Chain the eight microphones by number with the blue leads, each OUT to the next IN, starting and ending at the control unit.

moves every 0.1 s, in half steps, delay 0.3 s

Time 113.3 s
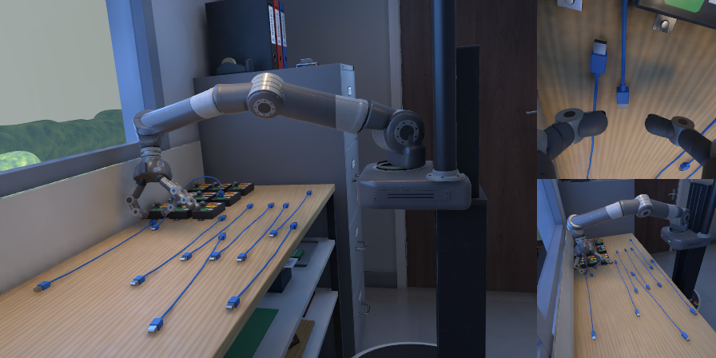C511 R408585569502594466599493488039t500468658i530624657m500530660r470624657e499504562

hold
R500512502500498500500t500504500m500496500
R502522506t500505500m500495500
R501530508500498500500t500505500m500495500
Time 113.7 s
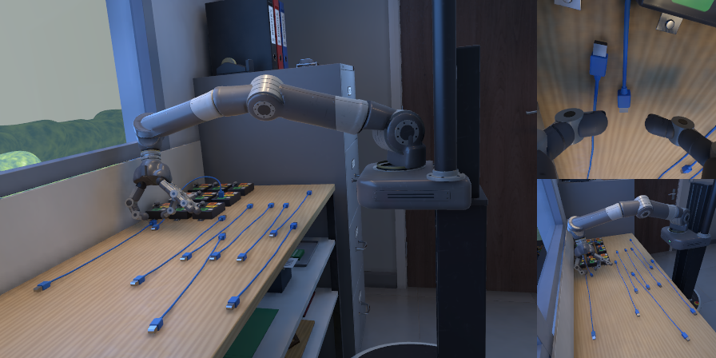C511 R408585569502594465599494488039t500468658i530624657m500530660r470624657e499504562

R502532506m500495500
R502524502t500503500m500495500
R500514500t500503500m500495500
R500506500t500503500m500495500
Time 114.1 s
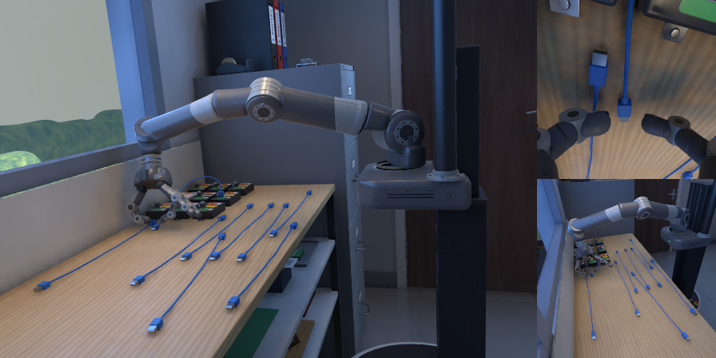C511 R408591570502594465599494490028t500473658i530624657m500524660r470624657e498507562

Rt500504500m500495500
R502506500t500504500m500495500
Rt500504500m500495500
Rt500504500m500495500
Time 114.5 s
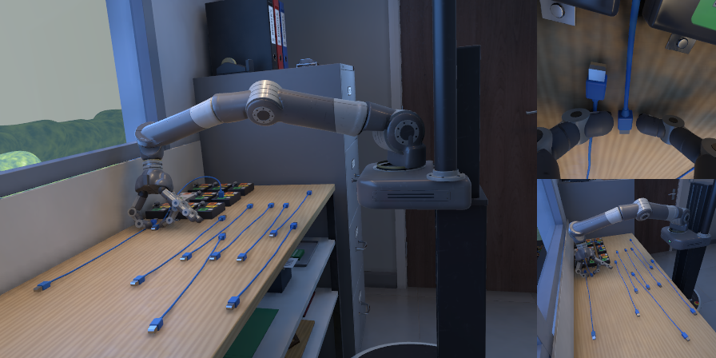C511 R408593570502594465599494490021t500475658i530624657m500519660r470624657e498508562

Rt500504500m500495500
Rt500504498i500499501m500493496r500499501
Rt500513493i500494505m500480487r500496504
R502504500t500521488i500493506m500469477r500493506
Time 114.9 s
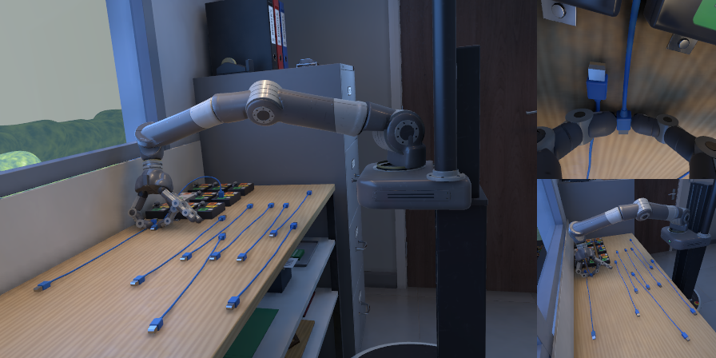C511 R408593570502594466599495490013t500478658i530624657m500514661r470624657e498508562

R502496500t500522487i500492506m500467475r500491507
R504486500i500492506r500491507
R506470502506500500500i500492506m500468477r500494505
R512452507516500499500t500518490i500492505m500472481r500495503e514470465
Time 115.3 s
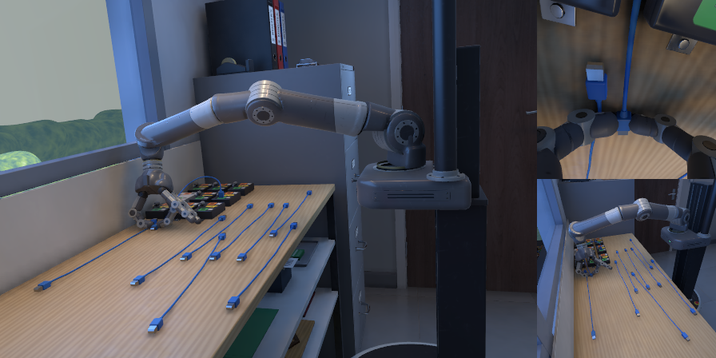C511 R408593570502594466599494490009t500480657i530621660m500513659r470618663e498508562

R521440511530502498500t500514492i500492505m500476485r500495503
R531442516542502495500t500511494i500492505m500481489r500494503
R539452518553504493500t500513493i500492505m500477486r500495503
R541466523559504494500t500516491i500492505m500474483r500496502
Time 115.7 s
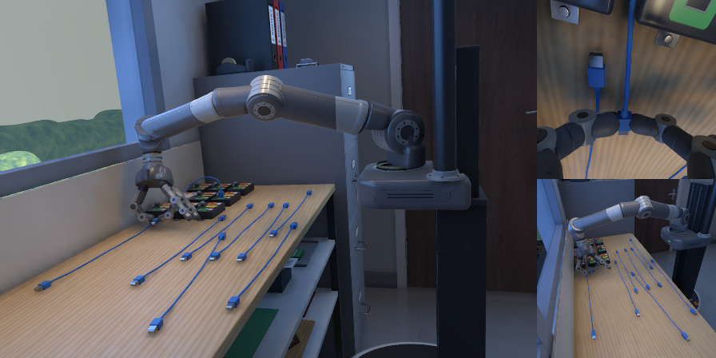C511 R410585572503596474599494489009t500481657i530610668m500513660r470607670e501501555

R543480523561504492500t500518490i500491504m500471480r500496502
R543492525561506490500t500520488i500493503m500468477r500498501
R543498525561506490500t500522486i500495502m500466474r500498501
R543498525561504490500r500498501
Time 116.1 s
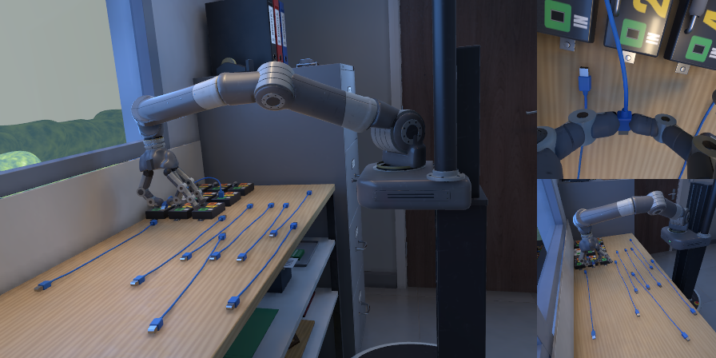C511 R420575578508598517598495483009t500481657i530599674m500513660r470601674e508498534

R543496523561504488500
R543496525561506488500
R543498525561506488500
R543500523557506486500
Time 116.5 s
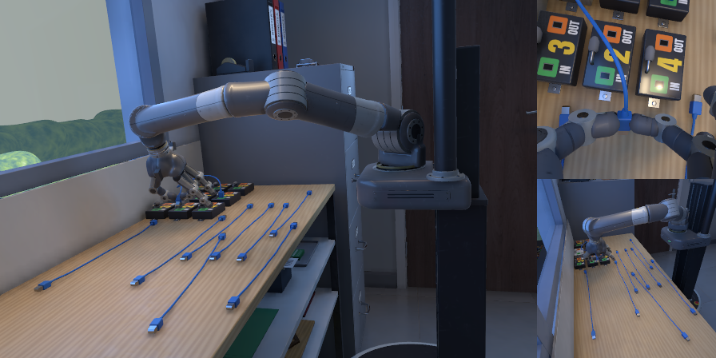C511 R428574583515584552598496478009t500481657i530595676m500513660r470599675e512509516

R537502520551506487500
R531504518543504489500
R521506511529502492500
R512506507514502495500t500520488m500467476r500498500
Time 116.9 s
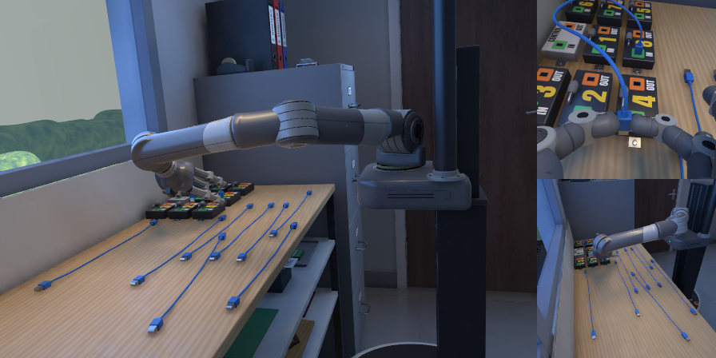C511 R438573589525553581596497472009t500481657i530595676m500513660r470599675e515527506

R504504504506502498500t500517490i500496502m500471481r500496501
Rt500514492i500492503m500476485r500493503
Rt500511495m500481489r500492503
Rt500510495i500499501m500482490r500496502
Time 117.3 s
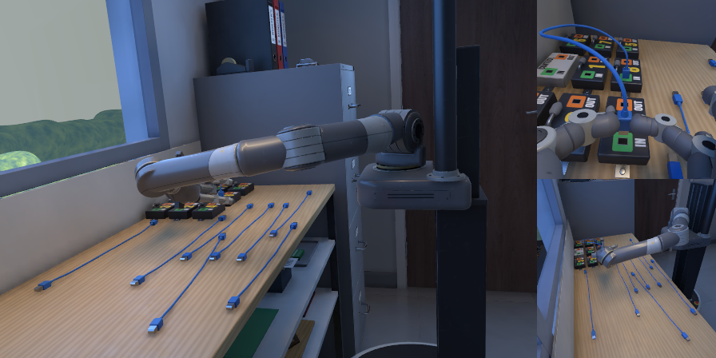C511 R442574591529536589595497470009t500481657i530594676m500513660r470596676e516534505

R500502500i500503499r500500499
R500510500i500505498r500503499
R502520502
R502528502502500500500
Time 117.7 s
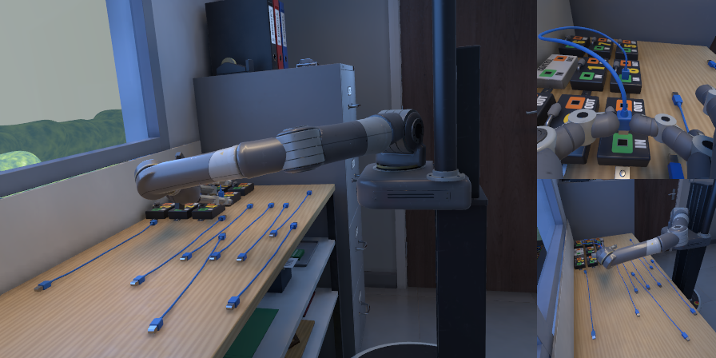C511 R442574591529536589595497470009t500480658i530589679m500513660r470590678e516534505

R502532500i500502499r500501499
R500528500
R500522500
R500516500
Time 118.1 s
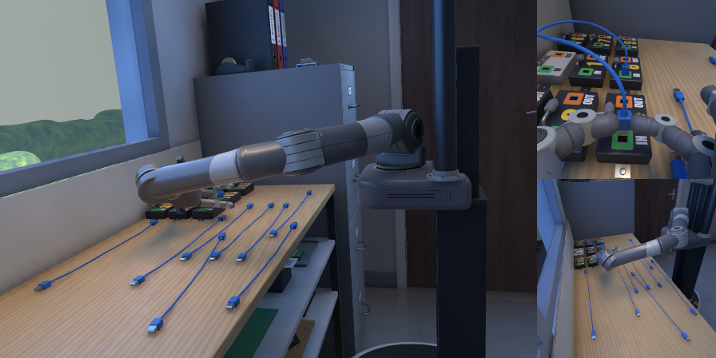C511 R442579592529535589595498470009t500480658i530593677m500513660r470593677e516538505

R500512500t500512494m500480488r500501500
R500508502t500514492m500477485
Rt500516491m500474482
Rt500518490m500471480
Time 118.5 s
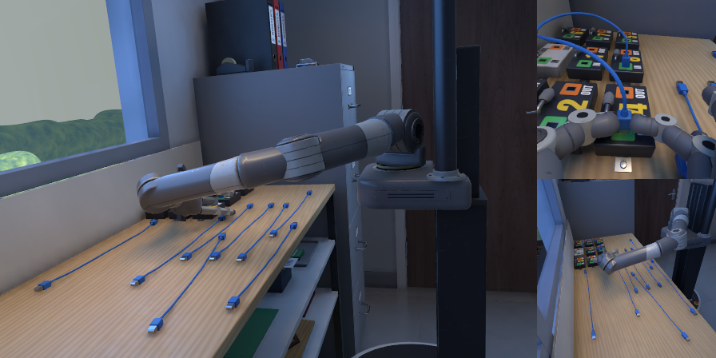C511 R442583591529535589595498470009t500480658i530594676m500513660r470594676e516540505

Rt500520488m500468477
R500500500t500522486m500466473
hold
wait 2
R500502500498500500500t500519489m500470479
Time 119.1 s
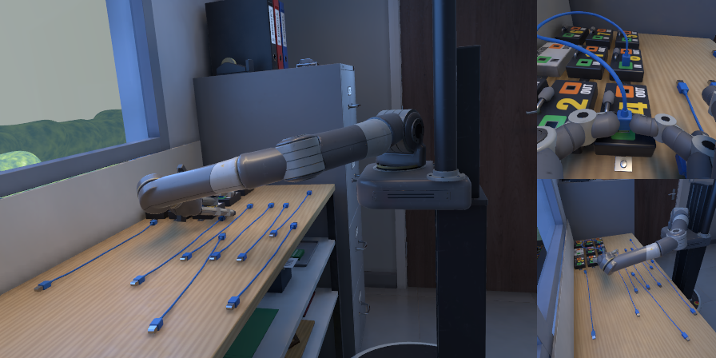C511 R442583591529535589595498470009t500481657i530594676m500513660r470594676e516540505

R500506502t500508496m500486493
R500506502496500500500t500499500m500499500
Rt500498500m500501500
R500504502496500502500t500497500m500502500
R500502502496500502500t500496500m500503500
